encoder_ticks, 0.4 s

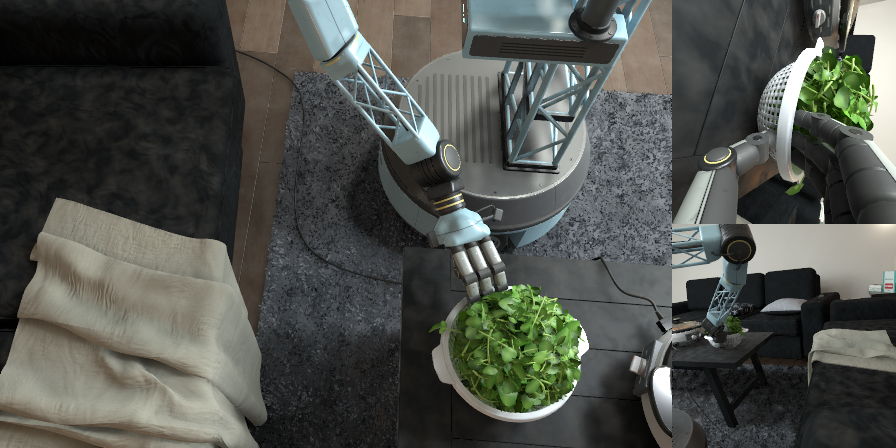R joints -27 81 43 124 -36 -35 -51, 101 642 94, -40 79 -46, -19 42 89, 11, tips 0 -18 175, 30 20 179, 0 16 178, -30 20 179. Torso joints 322. Camera 358 1136 1273, 4 -47 -88, -100 -8 0
1739,2973,2534,3453,1635,1646,1466,11,0,-18,175,30,20,179,0,16,178,-30,20,179,322

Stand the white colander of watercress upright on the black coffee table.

1747,2967,2536,3464,1632,1645,1466,37,0,-30,175,30,30,178,0,30,178,-30,29,178,322
